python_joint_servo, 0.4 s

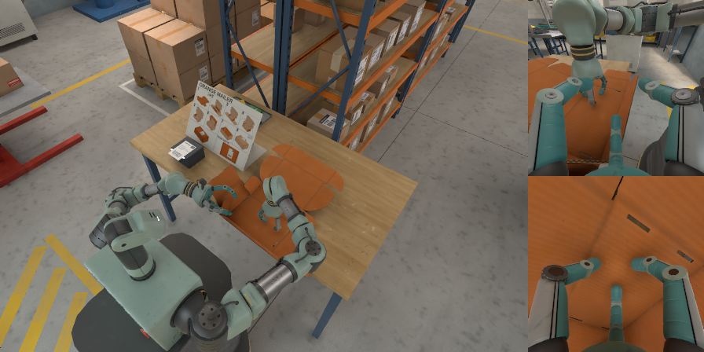R joints 81 17 -82 84 -138 115 29, 536 -51 816, 1 0 -100, -100 2 -1, 50, tips 0 -33 146, 29 17 145, -27 16 145. L joints 25 49 -27 132 -98 47 -100, 409 72 955, 28 -95 -15, -81 -32 49, 74, tips 0 45 147, 39 -22 146, -39 -23 146. Torso joints 266. Base. Camera -48 -450 1952, 51 39 -76, 62 -78 1
right.servo_j([1.408, 0.298, -1.428, 1.475, -2.413, 2.013, 0.506])
right.gripper.move(0.050)
right.move_thumb(0.000, -0.033, 0.146)
right.move_index(0.029, 0.017, 0.145)
right.move_middle(-0.027, 0.016, 0.145)
left.servo_j([0.445, 0.860, -0.464, 2.305, -1.702, 0.818, -1.740])
left.gripper.move(0.074)
left.move_thumb(0.000, 0.045, 0.147)
left.move_index(0.039, -0.022, 0.146)
left.move_middle(-0.039, -0.023, 0.146)
torso.move(0.266)
base.move(0.000, 0.000, 0.000)

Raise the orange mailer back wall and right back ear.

right.servo_j([1.392, 0.298, -1.433, 1.468, -2.416, 2.004, 0.506])
right.gripper.move(0.053)
right.move_thumb(0.000, -0.035, 0.146)
right.move_index(0.030, 0.017, 0.146)
right.move_middle(-0.029, 0.017, 0.146)
left.servo_j([0.417, 0.859, -0.469, 2.314, -1.712, 0.803, -1.747])
left.move_index(0.040, -0.022, 0.146)
left.move_middle(-0.040, -0.022, 0.146)
